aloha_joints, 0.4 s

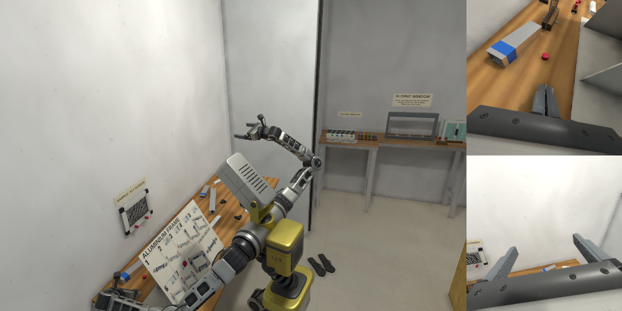R joints 32 117 29 111 -89 62 26, 356 -363 583, 99 -9 -7, -7 -96 26, 110. L joints 35 53 -12 60 -80 92 -82, 496 405 19, 26 -72 -64, -94 -34 0, 2. Torso joints 316. Base. Camera -456 893 1061, 53 -75 -39, -83 -55 -6
[0.612, 0.922, -0.210, 1.049, -1.400, 1.609, -1.437, 0.01, 0.561, 2.048, 0.509, 1.941, -1.545, 1.083, 0.449, 1.00, 0.316, 0.000, 0.000, 0.000]

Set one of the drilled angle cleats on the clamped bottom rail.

[0.620, 0.932, -0.209, 1.064, -1.394, 1.617, -1.417, 0.00, 0.561, 2.048, 0.509, 1.941, -1.545, 1.083, 0.449, 1.00, 0.316, 0.000, 0.000, 0.000]
